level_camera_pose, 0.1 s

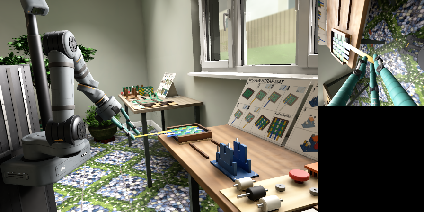R -142 311 1059, 55 81 18, -17 32 -93, 23. Base. Camera 384, -1 17 98, 100 8 0
R465578515555581518483532407023 B500500500

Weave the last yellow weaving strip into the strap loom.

R465580515555581518483532407020
